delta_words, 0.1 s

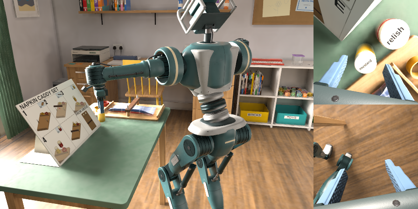R 246 459 1684, 0 100 0, 40 0 92, 70. L -328 534 1373, 0 100 1, -36 -1 93, 66. Base. Camera 611, 0 35 94, 100 1 0

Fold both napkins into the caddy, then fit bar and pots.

L down 6 tipaway 0 close 1 B500500500
